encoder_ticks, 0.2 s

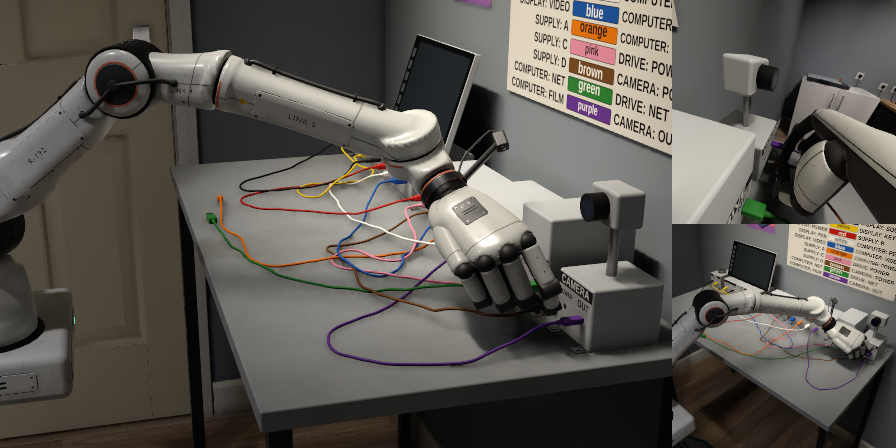R joints 23 42 65 -68 51 94, 797 -442 831, 42 -19 -89, -5 -98 18, 0, tips 24 53 154, 29 80 157, 9 64 89, -15 62 79, -31 59 72. Torso joints 290. Base. Camera 268 -1483 1327, 23 92 -31, 97 -24 -1
2311,2527,2789,1278,2628,3120,0,24,53,154,29,80,157,9,64,89,-15,62,79,-31,59,72,290,0,0,2048

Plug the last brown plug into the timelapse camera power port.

2311,2527,2792,1275,2624,3126,0,26,65,148,28,67,150,9,64,87,-15,62,79,-31,60,71,290,0,0,2048
